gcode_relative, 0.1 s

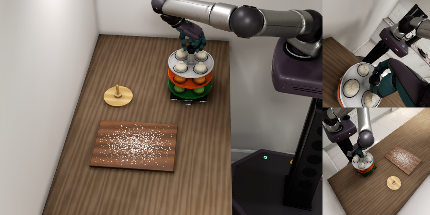R 469 51 215, 0 0 -100, -98 -22 0, 29, tips 15 24 124, 24 68 125, 6 68 126, -10 43 56, -22 42 51. Base. Camera 235 1464 1309, 17 -69 -71, -97 -24 0

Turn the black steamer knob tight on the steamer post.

G91 G1 X0.0 Y-0.3 Z-0.4 A0.2 B-0.1 C10.4 S35.0
M100 (thumb) -0.1 -2.0 0.1
M100 (index) 0.1 1.8 0.1
M100 (middle) 0.0 1.9 0.2
